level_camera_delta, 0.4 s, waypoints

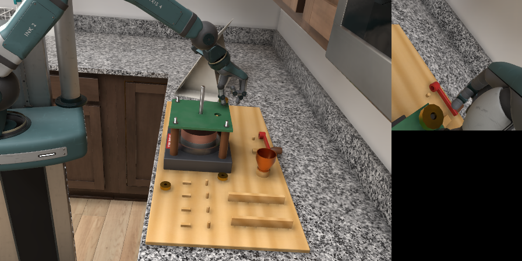R 145 463 1038, 0 100 0, 95 0 32, 20, tips 15 22 124, 15 71 126, 7 44 74. Base. Camera 1556, 4 49 87, 100 -8 0

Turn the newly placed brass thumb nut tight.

R476500543500491500501t502500500i500501500m500500500
